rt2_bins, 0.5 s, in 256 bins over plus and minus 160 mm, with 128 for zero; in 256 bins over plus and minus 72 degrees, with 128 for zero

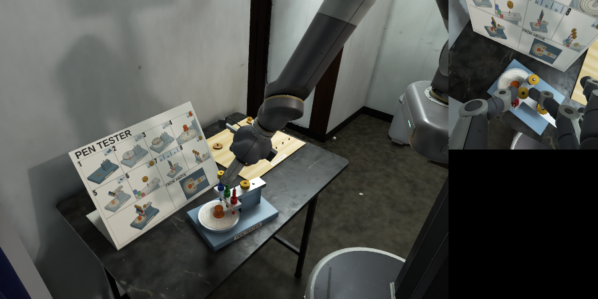R 582 190 183, 47 -2 -88, -5 -100 0, 17, tips 0 -21 176, 30 106 170, 0 19 178, -30 114 166. Base. Camera 368 853 745, 27 -78 -57, -95 -32 -1

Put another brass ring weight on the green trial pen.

0 127 127 119 128 128 128 253 128 128 128 128 128 128 128 128 128 128 128 128 128 128 128
